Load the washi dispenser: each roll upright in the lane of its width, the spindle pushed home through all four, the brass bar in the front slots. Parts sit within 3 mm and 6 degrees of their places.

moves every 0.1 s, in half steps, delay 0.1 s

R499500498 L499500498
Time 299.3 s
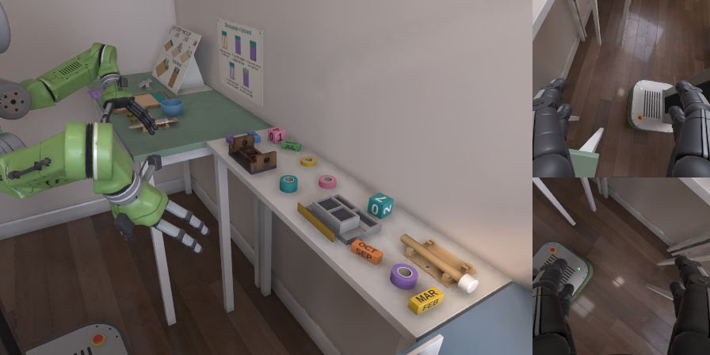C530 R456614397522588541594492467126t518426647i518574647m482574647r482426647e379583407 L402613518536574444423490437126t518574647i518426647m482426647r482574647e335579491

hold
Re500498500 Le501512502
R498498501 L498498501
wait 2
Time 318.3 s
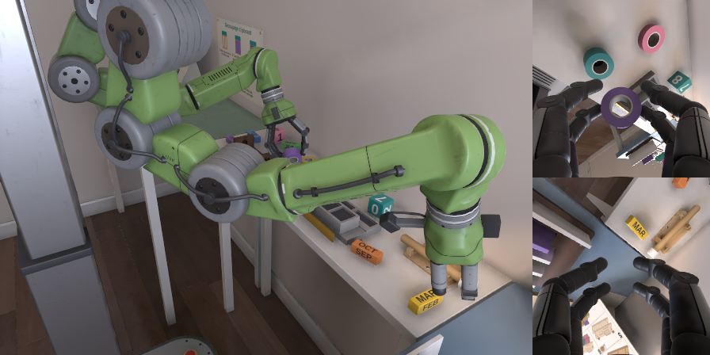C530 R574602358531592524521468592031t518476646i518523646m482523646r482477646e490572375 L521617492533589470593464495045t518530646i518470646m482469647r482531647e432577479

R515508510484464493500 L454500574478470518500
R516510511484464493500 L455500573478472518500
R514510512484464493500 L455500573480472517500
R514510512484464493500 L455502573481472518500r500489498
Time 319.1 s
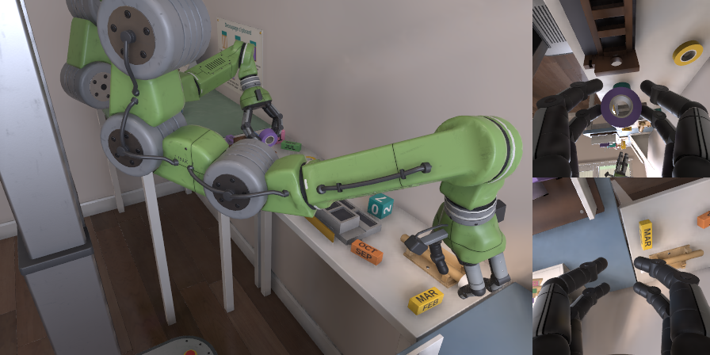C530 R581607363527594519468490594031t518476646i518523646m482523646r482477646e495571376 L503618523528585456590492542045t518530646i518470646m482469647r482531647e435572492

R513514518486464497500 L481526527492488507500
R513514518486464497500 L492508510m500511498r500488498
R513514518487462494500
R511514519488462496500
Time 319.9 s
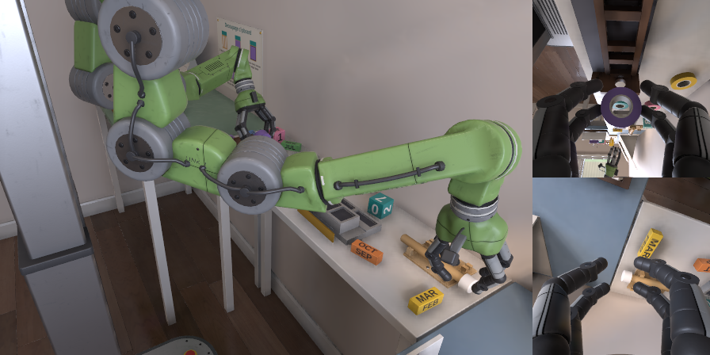C530 R587614371524596514424509564031t518476646i518523646m482523646r482477646e499571379 L499622529528584453586500551045t518530646i518470646m482469646r482531647e436573497

R510512524489462497500 Lm500512497r500487497
R509514527489462497500
R509512527489462497500
R507512528489462497500
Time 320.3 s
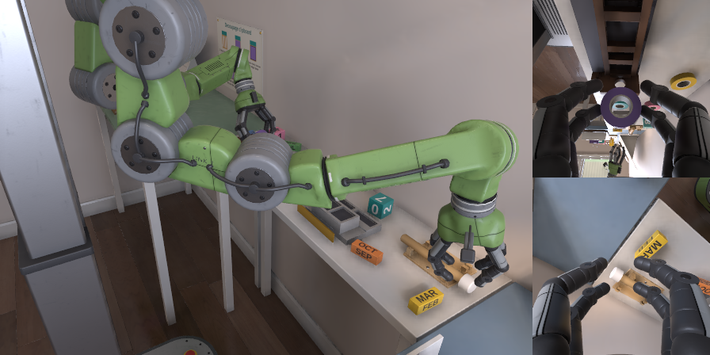C530 R590617376522597513409516539031t518476646i518523646m482523646r482477646e501571380 L499622530528584453586500551045t518530646i518470646m482469646r482531647e435573497

R507510528491464496500 Lm500513498
R507510531491464496500
R507510531491462496500
R507510531491460496500
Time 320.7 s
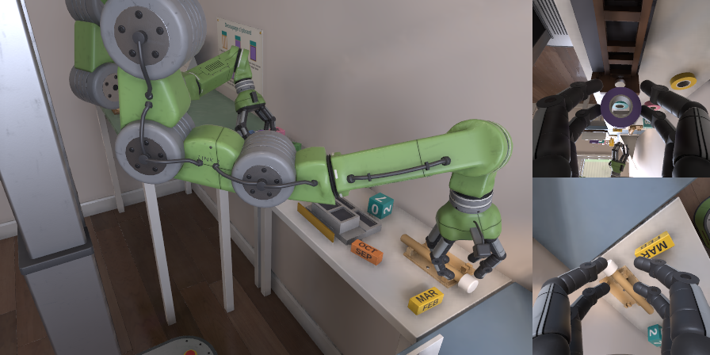C530 R592620382520597511403519511031t518476646i518523646m482523646r482477646e503571383 L499622530528584453586500551045t518530646i518470646m482469647r482531647e435573497

R508508533491462496500 Lm500513497r500487497
R506506534492462498500
R507504535492462498500
R507504535493462497500
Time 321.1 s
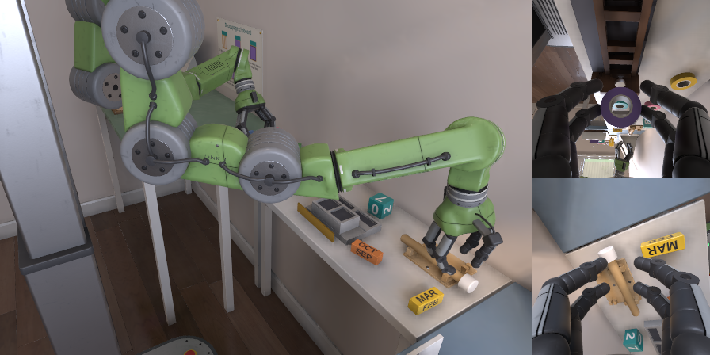C530 R594622390519598510404521482031t518476646i518523646m482523646r482477646e505570385 L499622530528584453586500551045t518530646i518470646m482469647r482531647e435573497

R505504536493462497500
R505502532493464497500 Lm500514497
R503498521496476498500
R500498507
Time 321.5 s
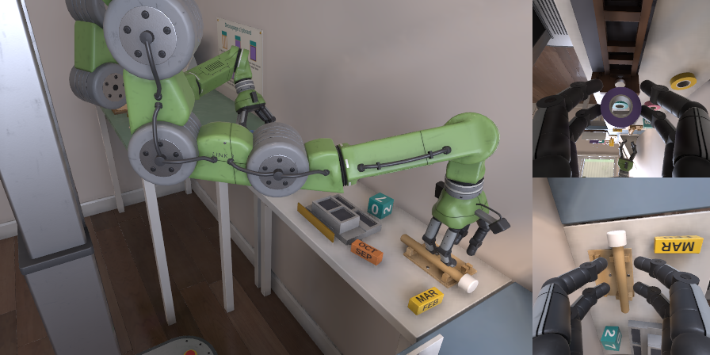C530 R596623397518598510413520455031t518476646i518523646m482523646r482477646e508569388 L499622530528584453586500551045t518530646i518470646m482469647r482531647e435573497

Lr500486497
hold
Lm500514496
hold
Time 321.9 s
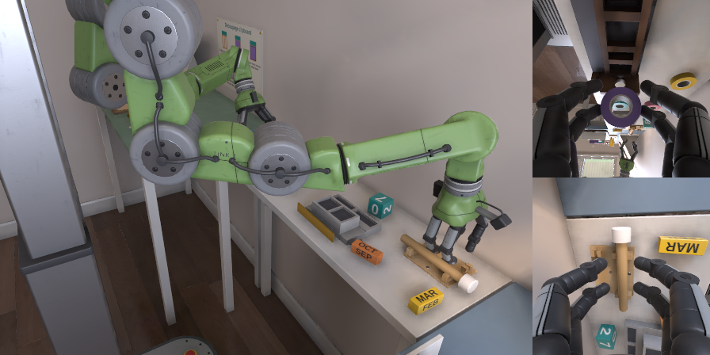C530 R596623398518598510415521451031t518476646i518523646m482523646r482477646e508569388 L499622530528584453586500551045t518530646i518470646m482469647r482531647e435573497

R497498499
hold
Lm500514497
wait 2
R497498499 L498518497
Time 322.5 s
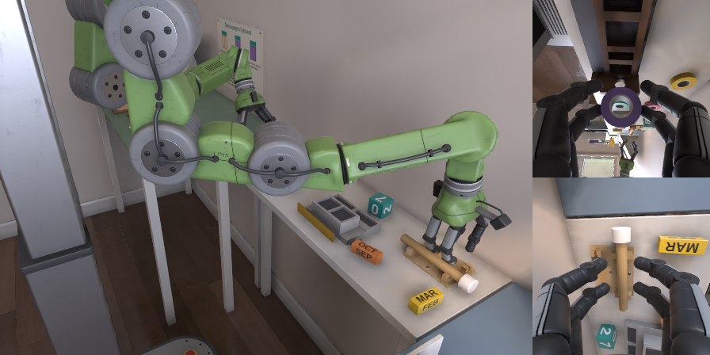C530 R596623398518598510415521452031t518476646i518523646m482523646r482477646e508569388 L499622530528584453586500551045t518530646i518470646m482469646r482531647e435573497

L499538494502498499500
R497498499 L499540494m500515497
L498534497
L497528499r500485496
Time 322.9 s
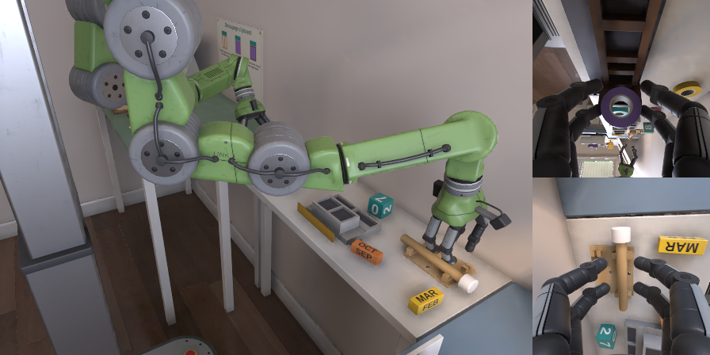C530 R596623398518598510415521452031t518476646i518523646m482523646r482477646e508569388 L499629529528584453586500551045t518530646i518470646m482469646r482531647e435576496

L496526498
L500516496
L503506493
L501502495
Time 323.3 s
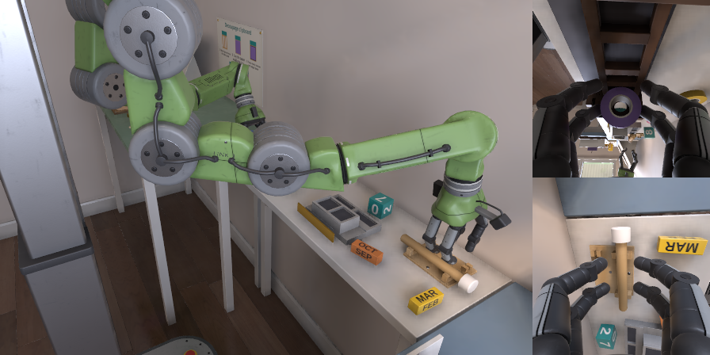C530 R596623398518598510415521452031t518476646i518523646m482523646r482477646e508569388 L499634528528584453586500551045t518530646i518470646m482469647r482531646e435578496

L498504497503500501500
L497506499511500507500
L497504502523502514500
L496504505529502518500
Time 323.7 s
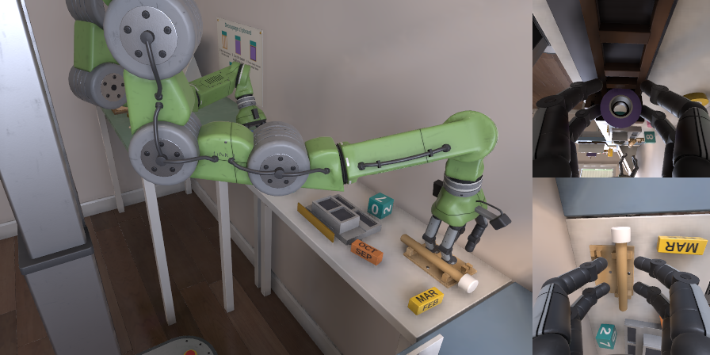C530 R596623398518598510415521452031t518476646i518523646m482523646r482477646e508569388 L499635528525587458586500551045t518530646i518470646m482469647r482531646e435578494

L496504505528502516500m500516496r500485497
L497502502518500510500
hold
hold
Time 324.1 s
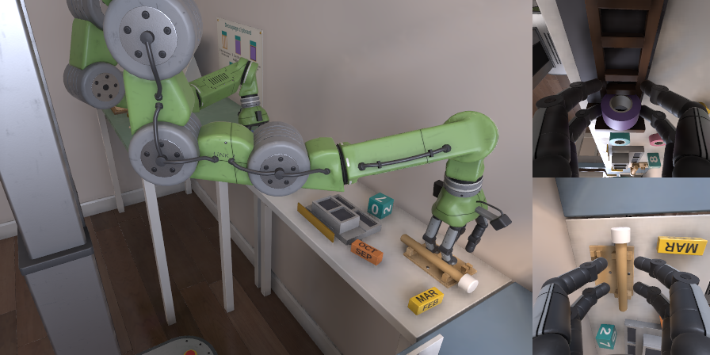C530 R596623398518598510415521452031t518476646i518523646m482523646r482477646e508569388 L498636529516595473586500550046t518530646i518469646m482469646r482531646e435578491

Lt500503500i500497500m500512497r500488497
Lt500509500i500491500m500506498r500495498
Lm500504498r500496498
Li500494500m500503499r500498499
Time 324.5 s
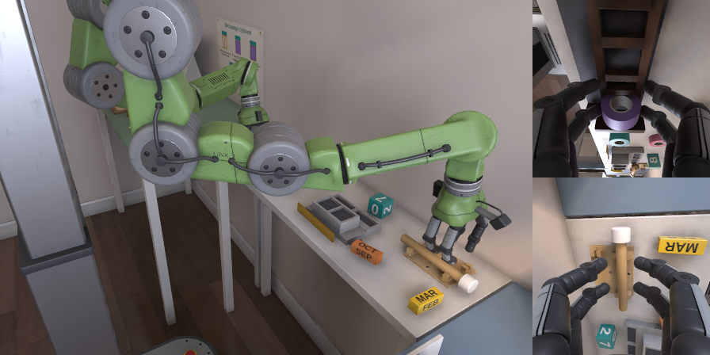C530 R596623398518598510415521452031t518476646i518523646m482523646r482477646e508569388 L498636529516595473586500551056t518536646i518464647m482469646r482532646e435578490

Lm500501499r500499499
Lm500500501r500499500
Lm500499500r500501500
Lm500498501r500502501
Lm500497500r500503501
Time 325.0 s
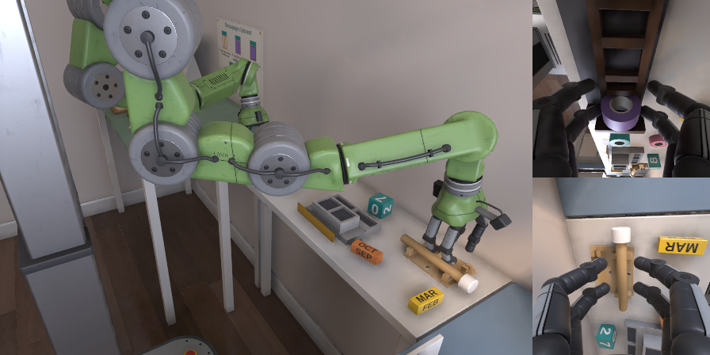C530 R596623398518598510415521452031t518476646i518523646m482523646r482477646e508569388 L498636529516595473586500550063t518539646i518461647m482467646r482533646e435578490

L498498501m500495501r500504501
L498492501m500495500r500505500
L497466499r500504500
L501440497503502501500m500498500
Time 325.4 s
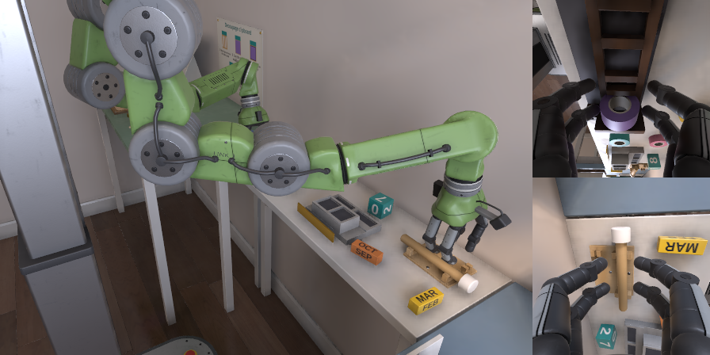C530 R596623398518598510415521452031t518476646i518523646m482523646r482477646e508569388 L498636529516595473586500550063t518539646i518461647m482463647r482537647e435578491

L512432497512506500500
L523444496520512502500
L530464496526516505500
L536482495529520506500
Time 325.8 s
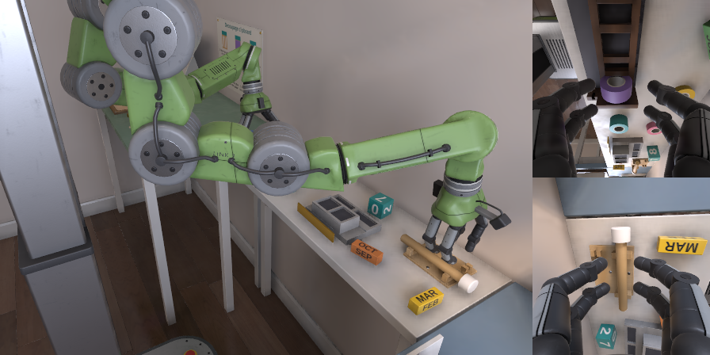C530 R596623398518598510415521452031t518476646i518523646m482523646r482477646e508569388 L501624529515597480588496547063t518539646i518461647m482461646r482539646e436574489

L539492495531520505500
L536494495533520504500
L535496496533520504500
L535496496533518504500
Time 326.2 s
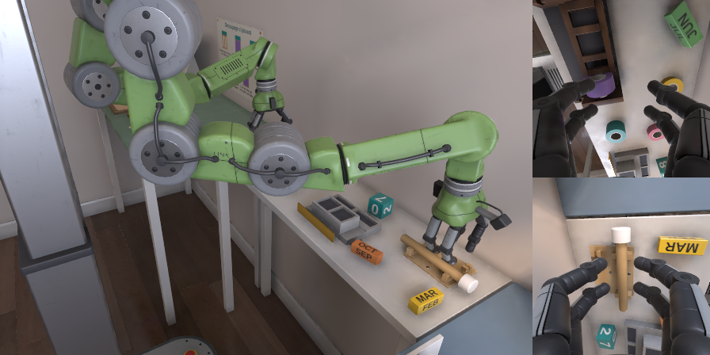C530 R596623398518598510415521452031t518476646i518523646m482523646r482477646e508569388 L509621529509600500594491532063t518539646i518461647m482461647r482539646e440573487

L536498495532518502500
L536500495532520502500
L535504496531520505500
L535506496533520504500
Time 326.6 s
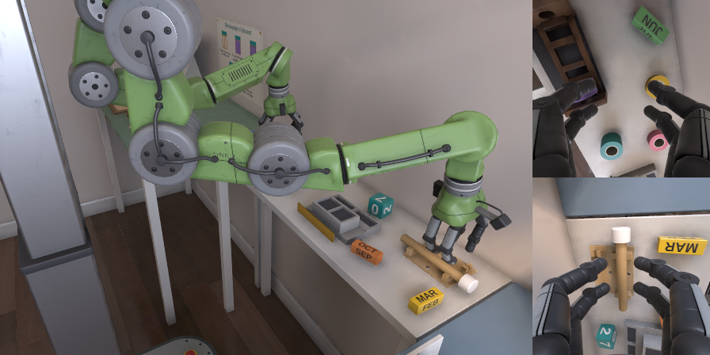C530 R596623398518598510415521452031t518476646i518523646m482523646r482477646e508569388 L517621528508597522598488516063t518539646i518461647m482461647r482539646e443574483

L536504495532518502500
L534506494532518502500
L535508496533520504500
L535510496533520504500
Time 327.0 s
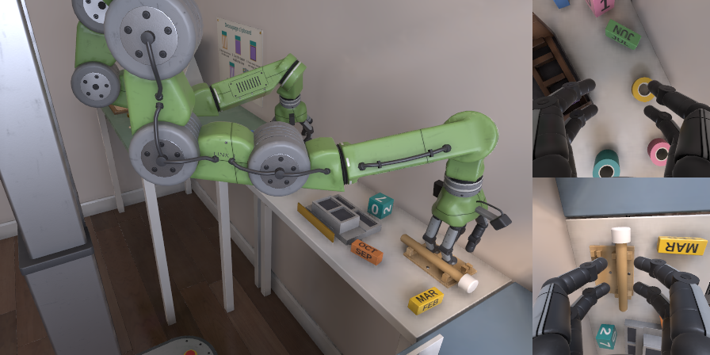C530 R596623398518598510415521452031t518476646i518523646m482523646r482477646e508569388 L525622528509590542600490500063t518539646i518461647m482461647r482539646e445576480

L535512496533520504500
L533514497532520502500
L533516497532520502500
L531514498530518503500
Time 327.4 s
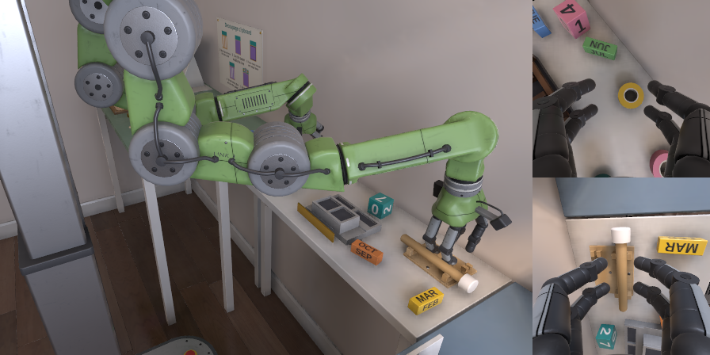C530 R596623398518598510415521452031t518476646i518523646m482523646r482477646e508569388 L533624528514578561599496483063t518539646i518461647m482461647r482539646e448579477

L520510498518512503500
hold
hold
L496498500501500497500
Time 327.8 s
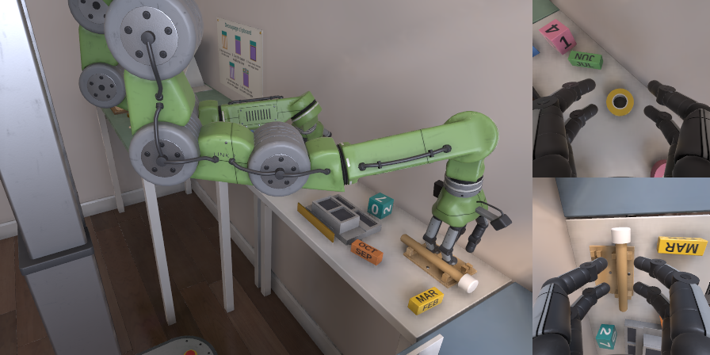C530 R596623398518598510415521452031t518476646i518523646m482523646r482477646e508569388 L538626527518569570597501475063t518539646i518461647m482461647r482539646e450580475

hold
hold
L500520512
L501542521498500501500
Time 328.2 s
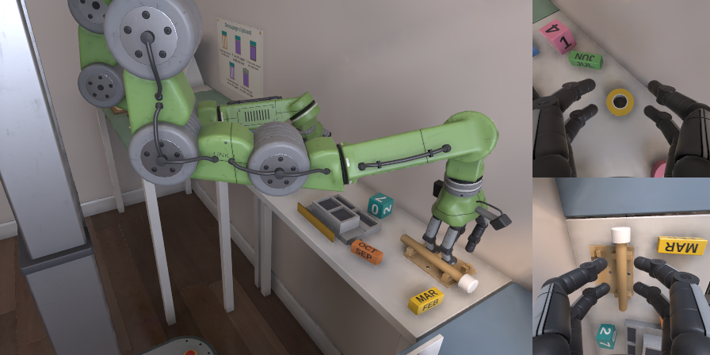C530 R596623398518598510415521452031t518476646i518523646m482523646r482477646e508569388 L538626527518569570597500475063t518539646i518461647m482461647r482539646e449581475

L502550522
L501544521
L500536516
L500526512
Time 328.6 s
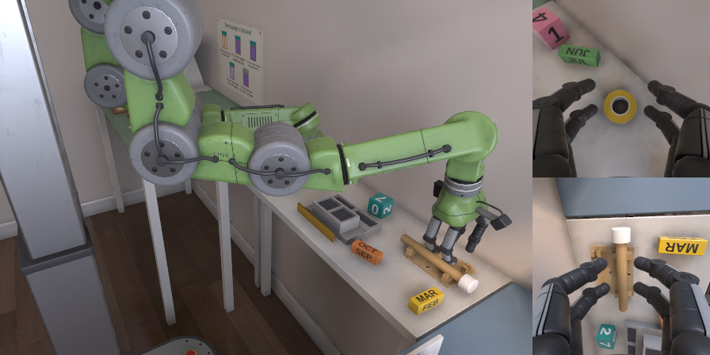C530 R596623398518598510415521452031t518476646i518523646m482523646r482477646e508569388 L539636532518570570597501475063t518539646i518461647m482461647r482539646e452583477

L499514505
hold
hold
hold
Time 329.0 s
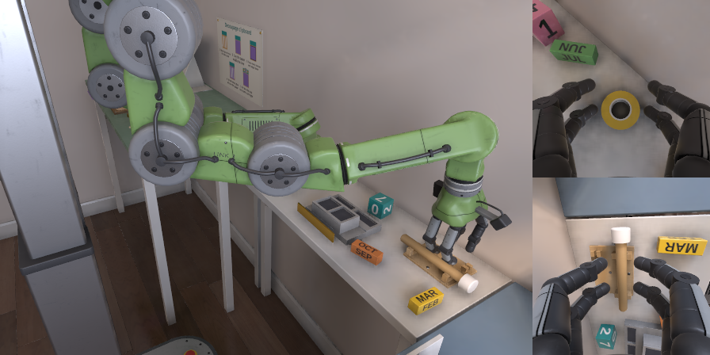C530 R596623398518598510415521452031t518476646i518523646m482523646r482477646e507569388 L539639533518569570597500475063t518539646i518461647m482461647r482539646e452583477

Lt500497500i500503500m500503500r500497500
Lt500495500i500505500m500505500r500495500
hold
Lt500495500i500505500m500505500r500495500
Lt500495500i500505500m500505500r500495500
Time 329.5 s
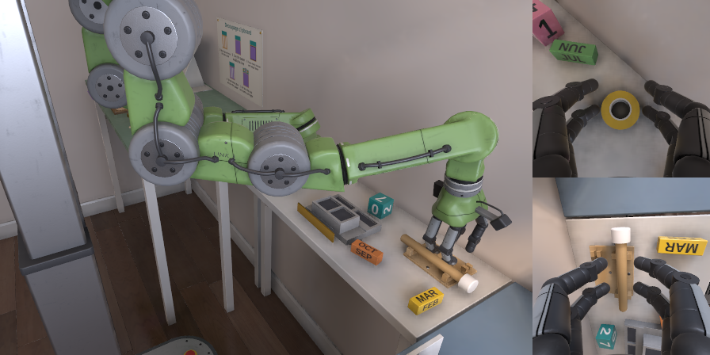C530 R596623398518598510415521452031t518476646i518523646m482523646r482477646e508569388 L539639533518569570597500475054t518535646i518465647m482464647r482536646e452583477

Lm500505500r500495500
Lt500499500i500501500m500501500r500499500
Lt500496499i500506499m500507499r500493499
L496500500t500492499i500512498m500512498r500488498
L496492500t500491498i500514497m500515497r500485497
